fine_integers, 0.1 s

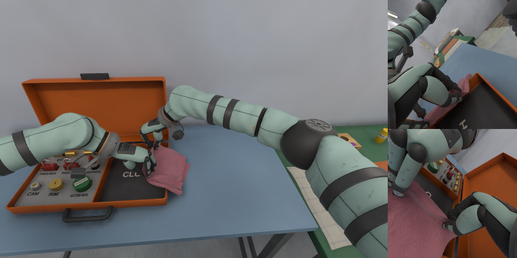R 580 95 77, 1 5 -100, 21 98 5, 0, tips 13 29 104, 18 42 105, 4 41 106. L 476 95 78, 0 -24 -97, 0 97 -24, 0, tips 11 -27 105, 18 -38 104, 3 -40 106. Base. Camera 166 -5 492, 76 -6 -64, -7 -100 1
58048,9532,7677,3363,31193,829,0,1277,2937,10424,1796,4210,10549,362,4108,10631,47604,9510,7823,-8,31138,-3828,0,1060,-2740,10472,1750,-3816,10414,296,-3969,10575,0,0,0

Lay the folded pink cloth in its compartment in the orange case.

58039,14591,7094,3892,31038,1487,0,1771,6484,8403,1477,1787,9157,457,2585,9698,47532,14559,7260,-12,31121,-4127,0,1787,-6527,8415,1428,-1593,9010,466,-2568,9770,-1,14,-2
